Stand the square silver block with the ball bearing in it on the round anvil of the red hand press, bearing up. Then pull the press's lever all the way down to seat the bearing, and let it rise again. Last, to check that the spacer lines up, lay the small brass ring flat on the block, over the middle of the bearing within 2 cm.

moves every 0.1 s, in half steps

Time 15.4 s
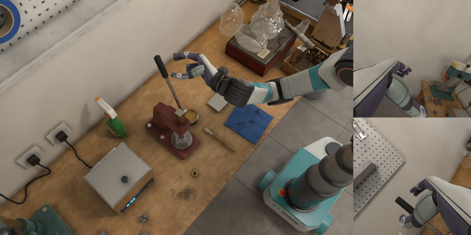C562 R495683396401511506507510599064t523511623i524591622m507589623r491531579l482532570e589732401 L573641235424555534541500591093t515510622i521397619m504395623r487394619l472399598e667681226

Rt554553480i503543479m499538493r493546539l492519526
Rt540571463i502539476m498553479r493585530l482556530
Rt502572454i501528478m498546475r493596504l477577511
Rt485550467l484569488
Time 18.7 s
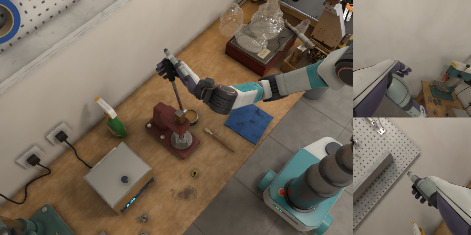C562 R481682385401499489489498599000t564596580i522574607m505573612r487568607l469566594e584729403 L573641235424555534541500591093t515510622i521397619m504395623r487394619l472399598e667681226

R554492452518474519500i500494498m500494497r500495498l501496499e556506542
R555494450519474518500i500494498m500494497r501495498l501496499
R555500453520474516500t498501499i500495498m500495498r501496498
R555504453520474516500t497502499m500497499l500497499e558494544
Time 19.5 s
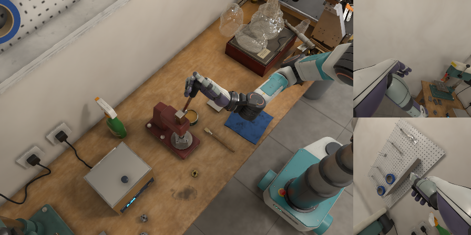C562 R504684364415488449457460581000t559599579i522567604m505565608r488561603l470565594e608727421 L573641235424555534541500591093t515510622i521397619m504395623r487394619l472399598e667681226

R553526459526478511500e542480534
R550530462526478511500t500499500e541478533
R548534463527476509500t502499501e535476533
R549538466529478508500t503499501e528472535
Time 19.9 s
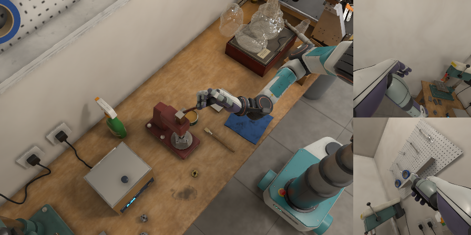C562 R515691354426495433448441562000t559598579i522567604m505565608r488561603l469565594e616722429 L573641235424555534541500591093t515510622i521397619m504395623r487394619l472399598e667681226

R547542468529480508500t503499501e519468535
R543544469529480508500t503499501
R542548473531480508500
R540550475533482506500e488456539
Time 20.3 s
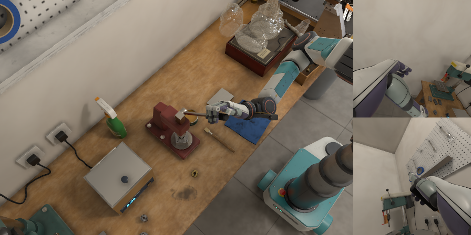C562 R525701347437508422444426538000t562597580i522567604m505565608r488561603l470566595e619714436 L573641235424555534541500591093t515510622i521397619m504395623r487394619l472399598e667681226

R538552478533484506500t501499500e478454537
R535556481531486505500e478458532
R532558484533486503500e484466523
R531558488534488505500
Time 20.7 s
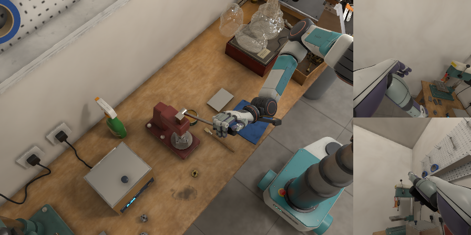C562 R532714342446526420444418511000t563596580i522567604m505565608r488561603l470567595e614705443 L573641235424555534541500591093t515510622i521397619m504395623r487394619l472399598e667681226

R528560491535488503500
R525562494535490503500
R523564497535492503500
R520566499537494502500
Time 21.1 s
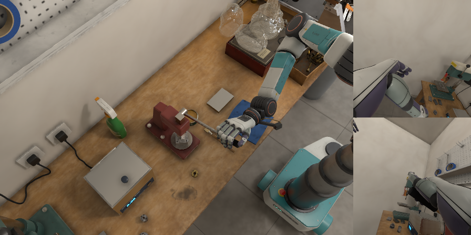C562 R537728340453546425446417483000t563596580i522567604m505565608r488562603l469569595e611700446 L573641235424555534541500591093t515510622i521397619m504395623r487394619l472399598e667681226

R517566502537496502500
R514566505535496500500e522514494
R512566508535498500500i500498499m500498499r500498499l500497499
R509566511537500502500l499497499
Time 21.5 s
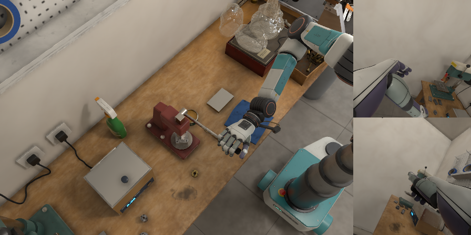C562 R539742340455565439449425458000t563596580i522566604m505564608r488562604l469575596e613702445 L573641235424555534541500591093t515510622i521397619m504395623r487394619l472399598e667681226

R506570517535502500500t499501500l499496499
R506572517533504500500t498501500i500498499m500498499r500498499l499496500e624590421
R503566517528506499500t497501499e624592400
R502556516524508498500i500499500r500499500l500484498e576558423
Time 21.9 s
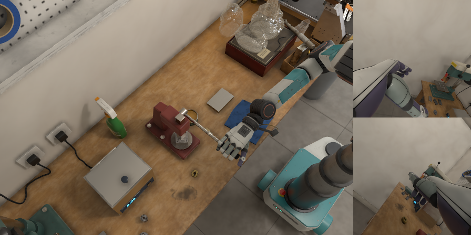C562 R540755343455578458450438439000t561597579i522565603m505562607r488561603l469580595e634719429 L574641235424555534541500591093t515510622i521397619m504395623r487394619l472399598e667681226

R500550517520506499500t498501500i500499500e538530454
R499548518517506500500t499501500e529522464
R498546520514508500500
R499544521513508501500t500501500
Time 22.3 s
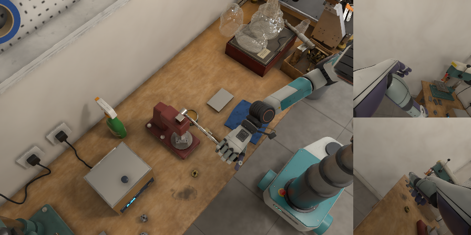C562 R539763345454584472450449430000t561597579i522565603m505561607r488561603l469574595e640725420 L574641235424555534541500591093t515510622i521397619m504395623r487394619l472399598e667681226

R498544523514508502500t502499500
R496544524514510502500t503498501
R496540524513510501500
R498536523508510500500
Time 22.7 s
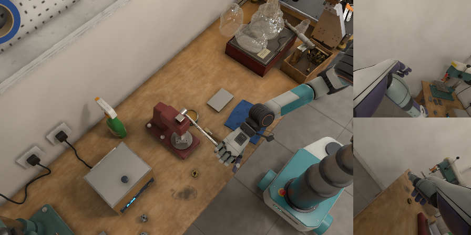C562 R537768348453587485449460424000t564596580i523566604m505561607r488561603l469572595e642729412 L574641235424555534541500591093t515510622i521397619m504395623r487394619l472399598e667681226

R501528520503508500500
Ri500499500
R502524518
hold
R502522516r500499500l500492499
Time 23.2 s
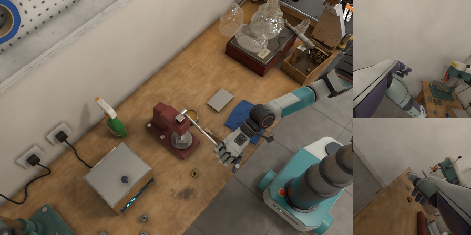C562 R537769348453587488448461424000t565595580i523567604m505561607r488561603l469572595e643731409 L574641235424555534541500591093t515510622i521397619m504395623r487394619l472399598e667681226

R505512513487504499500i500502501m500506503r499504502l500494500e499484530
R507498507479502499500i500512505m500512506r499511505l499500501e494476547
R510480501467500500500i501518505m500525508r499518506l499503501e490468557
R514458494459500500500i500513504r499516505l498503501e485462568
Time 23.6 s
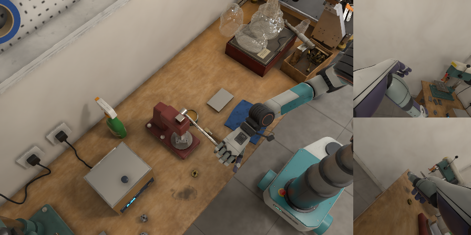C562 R538767347455587479448455427000t565595580i523577608m505573612r487572608l468577596e642728415 L573641235424555534541500591093t515510622i521397619m504395623r487394619l472399598e667681226

R512442490455500501500i501512502m500516504r499513503e475454579
R510436490453502503500m500510501r499510501e456442590
R507436493453504503500r499508500l499495500e424420610
R505438494455506501500i500503500m500504500r500504500l499494500e382398619
